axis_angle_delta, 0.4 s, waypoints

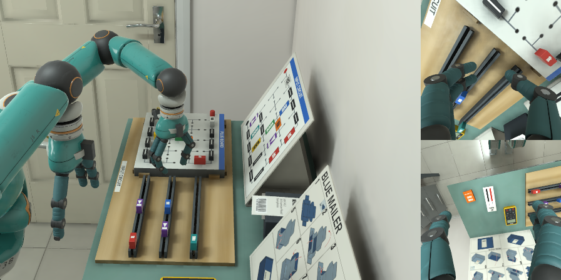R 372 -146 305, 0 0 -100, 0 100 0, 126, tips 0 -75 146, 12 74 147, -12 74 147. L 441 324 91, 0 -1 -100, 73 68 -1, 45, tips 0 32 145, 12 -31 146, -12 -31 146. Base. Camera 730 -906 931, -13 84 -52, 99 16 2

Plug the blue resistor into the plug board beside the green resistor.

right position: 0.0 0.0 0.0
left position: 1.1 -9.4 -0.2; rotation: 0.00 -0.03 -1.00 24.7; gripper: 4.5; thumb: 0.0 0.0 0.0; index: 0.0 0.0 0.0; middle: 0.0 0.0 0.0
base: 0.0 0.0 0.0
